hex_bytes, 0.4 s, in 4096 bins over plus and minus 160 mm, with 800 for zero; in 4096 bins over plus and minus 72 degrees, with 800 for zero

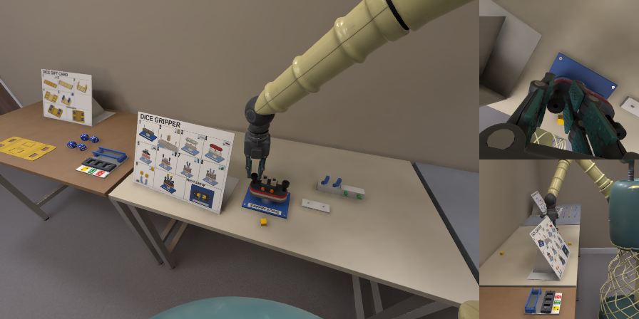R 55 473 494, -1 100 -1, 99 1 -11, 24. Base. Camera 606, 0 65 76, 100 0 0

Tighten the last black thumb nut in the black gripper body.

7F38418027F7803A37D27800800800
